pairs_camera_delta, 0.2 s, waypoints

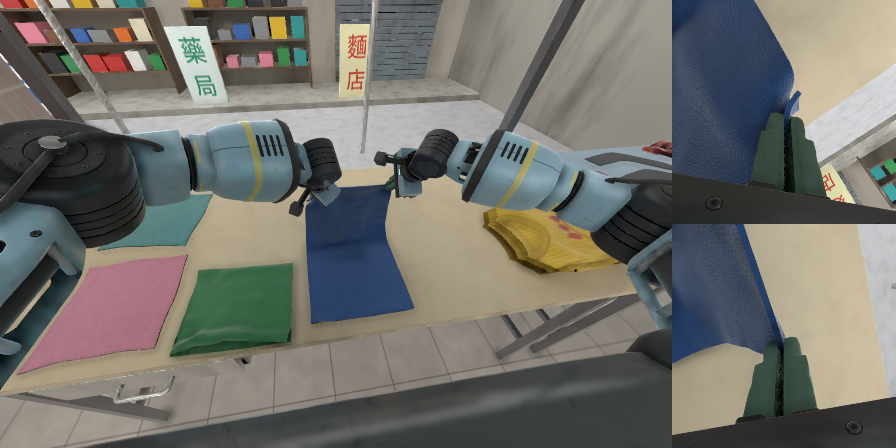R 155 -110 649, -19 13 97, -3 -99 12, 3. L -58 -81 626, -13 15 98, -70 -71 1, 3. Base. Head -8 45. Camera 1397, 0 -71 -71

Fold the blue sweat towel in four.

R: position x=+5 y=+23 z=-20 rotation rx=-4.0 ry=+0.0 rz=-0.7 grip=-2 | L: position x=+4 y=+23 z=-20 rotation rx=-4.0 ry=+0.7 rz=+2.8 grip=+2 | base forward=+0 left=+0 turn_left=+0.0
